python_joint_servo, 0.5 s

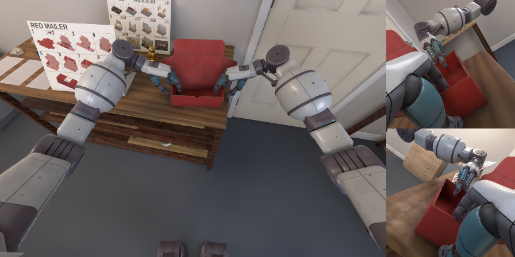R joints 70 33 -32 82 99 -78 -67, 762 -125 826, 1 38 -93, 1 93 38, 27, tips 21 25 153, 22 91 155, 9 54 92. L joints 70 29 -29 78 97 -84 -70, 770 118 827, -1 -38 -93, 6 92 -38, 26, tips 21 -25 153, 22 -90 155, 9 -54 92. Torso joints 406. Base. Camera 215 2 1344, 54 2 -84, 3 -100 0
right.servo_j([1.214, 0.577, -0.562, 1.431, 1.735, -1.355, -1.163])
right.gripper.move(0.027)
right.move_thumb(0.021, 0.025, 0.153)
right.move_index(0.022, 0.091, 0.155)
right.move_middle(0.009, 0.054, 0.092)
left.servo_j([1.228, 0.499, -0.500, 1.362, 1.689, -1.470, -1.227])
left.gripper.move(0.026)
left.move_thumb(0.021, -0.025, 0.153)
left.move_index(0.022, -0.090, 0.155)
left.move_middle(0.009, -0.054, 0.092)
torso.move(0.406)
base.move(0.000, 0.000, 0.000)

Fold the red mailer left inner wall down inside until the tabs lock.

right.servo_j([1.234, 0.590, -0.579, 1.473, 1.703, -1.358, -1.095])
right.move_thumb(0.021, 0.026, 0.153)
right.move_index(0.022, 0.090, 0.155)
right.move_middle(0.009, 0.054, 0.098)
left.servo_j([1.253, 0.518, -0.528, 1.395, 1.681, -1.467, -1.183])
left.gripper.move(0.027)
left.move_thumb(0.021, -0.026, 0.154)
left.move_index(0.022, -0.091, 0.155)
left.move_middle(0.008, -0.056, 0.096)
